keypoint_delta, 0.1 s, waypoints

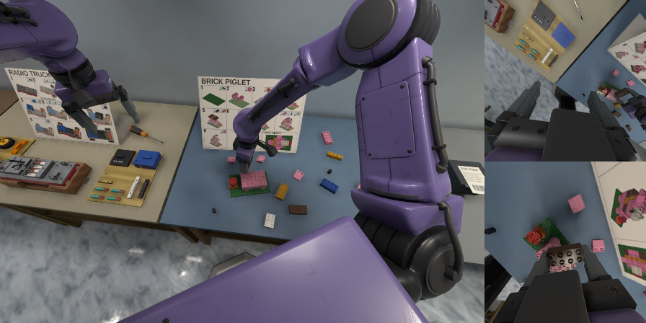R 16 599 378, -1 100 0, 33 0 94, 62. L -330 354 346, 0 100 0, 92 0 38, 94. Base. Camera 694, 0 84 54, 100 0 0

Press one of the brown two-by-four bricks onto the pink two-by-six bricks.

R530505479524500505481500494 L500500500 B500500501
